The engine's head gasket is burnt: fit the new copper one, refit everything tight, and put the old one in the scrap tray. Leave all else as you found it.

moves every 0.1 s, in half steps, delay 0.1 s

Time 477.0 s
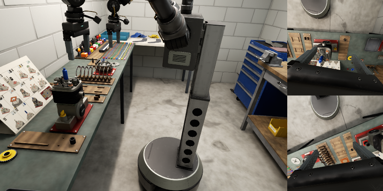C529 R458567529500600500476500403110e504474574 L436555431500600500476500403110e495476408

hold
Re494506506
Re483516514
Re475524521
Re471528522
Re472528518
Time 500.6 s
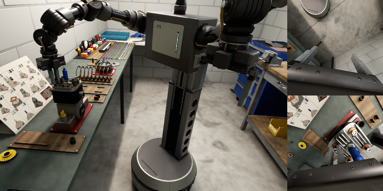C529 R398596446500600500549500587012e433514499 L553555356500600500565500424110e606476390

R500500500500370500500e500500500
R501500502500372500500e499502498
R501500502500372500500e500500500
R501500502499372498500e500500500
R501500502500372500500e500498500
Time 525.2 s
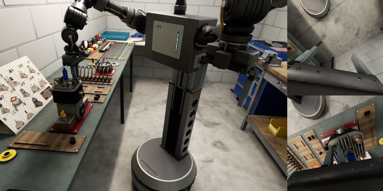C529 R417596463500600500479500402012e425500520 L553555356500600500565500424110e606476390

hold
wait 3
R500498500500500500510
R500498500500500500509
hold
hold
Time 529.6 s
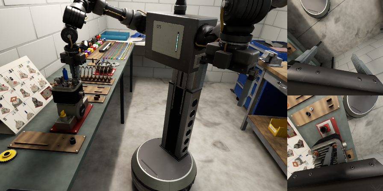C529 R417596463500600500600500490012e421506522 L553555356500600500565500424110e606476390

R498500501500372500500
R498500501500374500500e508486498
R498500501500374500500
R498500501500372500500e500500500
R498500501500372500500
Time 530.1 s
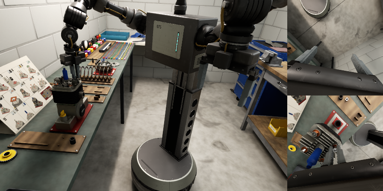C529 R417596463500600500555500583012e423502521 L553555356500600500565500424110e606476390

R498500501500372500500e498502501
R498500501500372500500
R498500501500372500500e497504503
R498500501498372501500
R498500501500372500500e497502505
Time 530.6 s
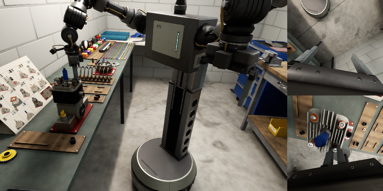C529 R417596463500600500451500587012e424502520 L553555356500600500565500424110e606476390

R498500501500372500500e498502501
R498498501500372500500e498502501
R500498500500374500500e501500502
R500498500500372500500
R500498500500372500500e501498502
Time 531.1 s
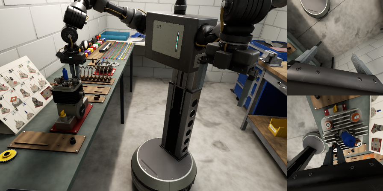C529 R417596463500600500400500498012e423502521 L553555356500600500565500424110e606476390

R500498500498372501500
R500498500500372500500e497504503
R500498500500372500500
R500498500500398500500
R500500500500444500500
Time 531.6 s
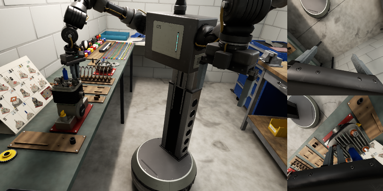C529 R417596463500600500456500410012e424502521 L553555356500600500565500424110e606476390

hold
hold
hold
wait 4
R500502500500500500510
R500502500500500500509
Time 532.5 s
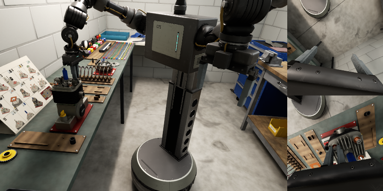C529 R417596463500600500479500402012e424500520 L553555356500600500565500424110e606476390

hold
hold
R500500500500528500500
R500500500500574500500
R499500503500612500500
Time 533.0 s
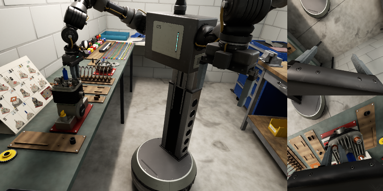C529 R417596463500600500474500403021e424501520 L553555356500600500565500424110e606476390

R500500500500628500500
R500500500500632500500
R500500500500632500500
R501500502500630500500e493512504
R500500500500630500500e497504503
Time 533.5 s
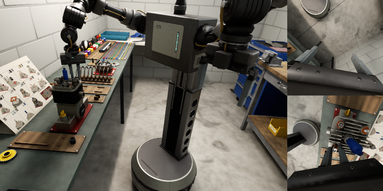C529 R417596463500600500403500474021e421507522 L553555356500600500565500424110e606476390

R500500500500632500500e500498500
R500500500500632500500e500500500
R501500502500632500500e500498500
R501500502500632500500e500500500
R500500500500632500500e500500500
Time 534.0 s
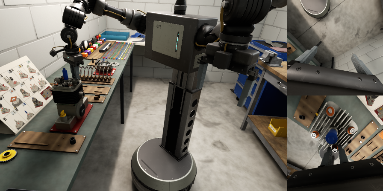C529 R416596463500600500434500575021e420508522 L553555356500600500565500424110e606476390

R500500500500632500500e500502500
R502500499500632500500e501500497
R500500500500632500500e500500500
R500500500500630500500e501498497
R500498500500632500500e500500500
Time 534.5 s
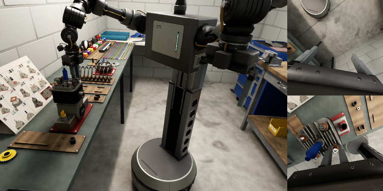C529 R417596463500600500539500592021e420508522 L553555356500600500565500424110e606476390

R501500502500632500500e498504501
R500500500499632498500e500500500
R500500500499632498500
R500500500500630500500e502498499
R501500502502622499500
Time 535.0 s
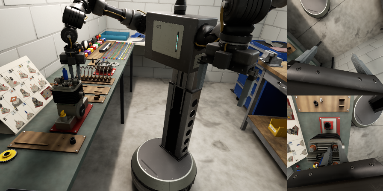C529 R417596463500600500600500505021e420508522 L553555356500600500565500424110e606476390

R500498500500608500500e498504501
R501500502500578500479
R498500501500540500500e501496502
hold
R500498500
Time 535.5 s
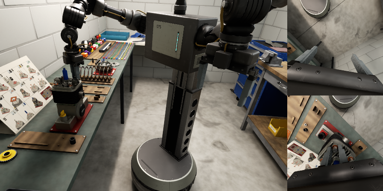C529 R417596463500600500575500433021e420509522 L553555356500600500565500424110e606476390

hold
hold
hold
hold
hold
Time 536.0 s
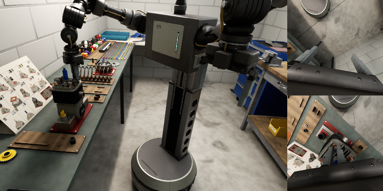C529 R417596463500600500574500433012e420509522 L553555356500600500565500424110e606476390

hold
R500500500500474500500
R500500500500428500500
R500500500500390500500
R500500500500376500500e511474496
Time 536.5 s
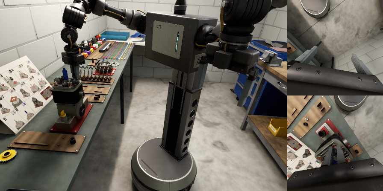C529 R417596463500600500591500459012e420508522 L553555356500600500565500424110e606476390

R500500500500372500500
R498500501500370500500
R498500501500372500500
R498500501500372500500
R498500501500372500500e501500502
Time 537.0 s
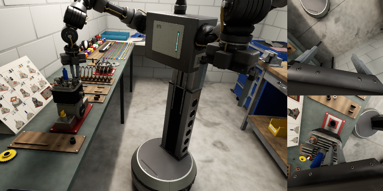C529 R417596463500600500579500561012e423502521 L553555356500600500565500424110e606476390

R498500501500372500500
R498500501500372500500e497506503
R498500501500372500500
R498500501500374500500e496504501
R498500501500374500500
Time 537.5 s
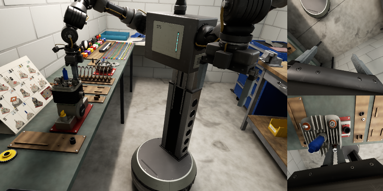C529 R417596463500600500482500598012e424502521 L553555356500600500565500424110e606476390

R498500501500372500500e498502501
R498500501500372500500
R498500501500372500500e499502503
R498500501500370500500
R498500501500372500500e498504501
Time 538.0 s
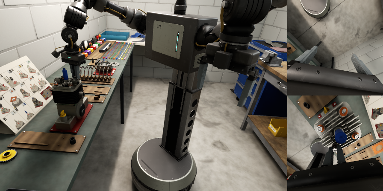C529 R417596463500600500402500520012e424502521 L553555356500600500565500424110e606476390

R500500500500370500500e498504501
R500500500500370500500
R500500500500372500500e500500500
R500500500500372500500
R500500500500372500500
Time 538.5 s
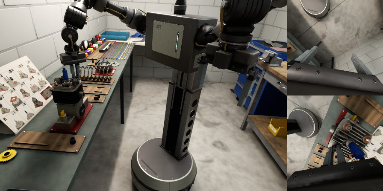C529 R417596463500600500429500429012e424501520 L553555356500600500565500424110e606476390

R500500500500396500500
R500500500500444500500
hold
R500500500500498500500
hold
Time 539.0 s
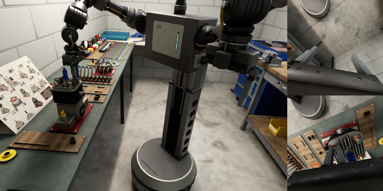C529 R417596463500600500479500402012e425499520 L553555356500600500565500424110e606476390

hold
R500500500500500500510
R500500500500500500509
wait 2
R500500500500508500500
R500500500500550500500
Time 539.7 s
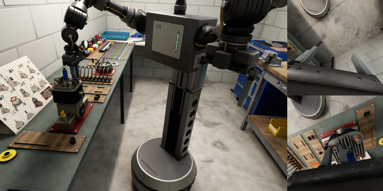C529 R417596463500600500479500402021e425499520 L553555356500600500565500424110e606476390

R500500500500596500500
R499500503500624500500
R499500503500632500500
R500500500500634500500
R500500500500630500500
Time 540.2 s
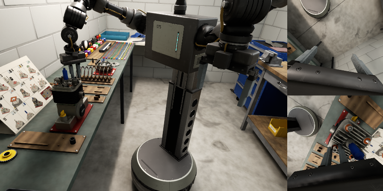C529 R417596463500600500418500443021e422504521 L553555356500600500565500424110e606476390

R500500500500630500500
R500500500500630500500e496508501
R500500500500632500500e500500500
R500500500500632500500e504492499
R503500501500632500500
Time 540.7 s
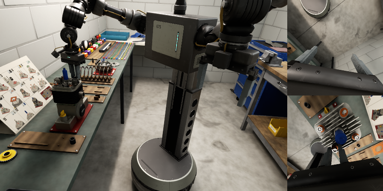C529 R416596463500600500413500549021e420508522 L553555356500600500565500424110e606476390

R501498502500632500500e502496499
R500500500500632500500
R500500500500632500500e503494497
R500500500500632500500
R500498500500630500500e502494499
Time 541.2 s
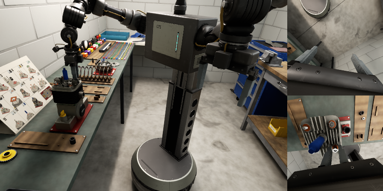C529 R417596463500600500507500600021e420508522 L553555356500600500565500424110e606476390

R501500502500632500500e500500500
R500500500500632500500e504492499
R501500502499632498500
R500500500499632498500e500500500
R500500500500632500500
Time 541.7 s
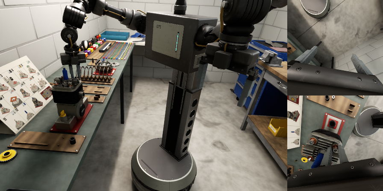C529 R417596463500600500593500538021e420508522 L553555356500600500565500424110e606476390

R500500500502628499500e503494497
R501500502500616500500
R500498500500596500479e500500500
R501500502500558500500
R500500500500524500500
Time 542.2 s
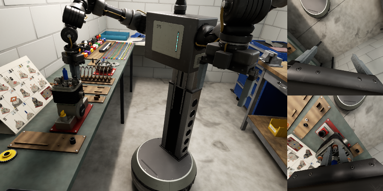C529 R417596463500600500581500441021e420509522 L553555356500600500565500424110e606476390

hold
R500500500500492500500
R500500500500452500500
R500500500500406500500
R500500500500378500500e511476496
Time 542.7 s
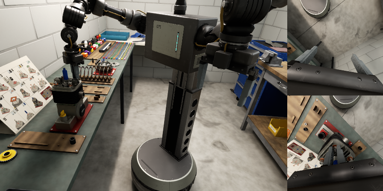C529 R417596463500600500581500442012e420508522 L553555356500600500565500424110e606476390

R500500500500372500500
R498500501500374500500
R498500501500372500500e513476494
R498500501500372500500e508484498
R498500501500372500500
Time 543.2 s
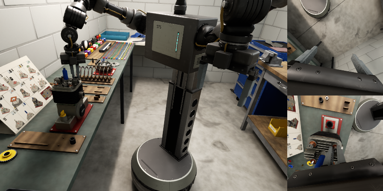C529 R417595463500600500591500542012e423503521 L553555356500600500565500424110e606476390

R498500501500374500500e500502500
R498500501500374500500
R498500501500372500500e498504501
R498500501498370501500
R498500501498370501500e497502503
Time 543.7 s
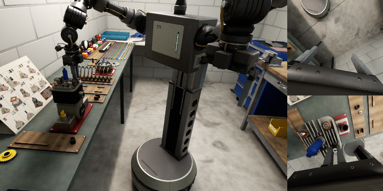C529 R417595463500600500505500600012e424502520 L553555356500600500565500424110e606476390

R498500501498372501500e498502501
R498500501500374500500e498502501
R498500501500374500500e500500500
R498500501498372501500
R500500500498372501500e499502503
